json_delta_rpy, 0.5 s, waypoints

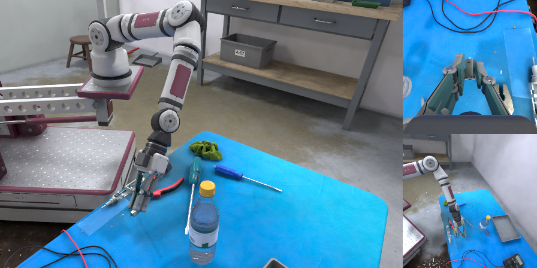R 580 -617 71, -25 -67 -70, -80 55 -24, 17. Camera 726 -1225 680, 3 85 -52, 100 0 6

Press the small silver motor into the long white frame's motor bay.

{"arm": {"position": {"x": -53.3, "y": 86.6, "z": 0.1}, "rotation": {"roll": 4.6, "pitch": -2.9, "yaw": -1.9}, "grip": 0.08}}
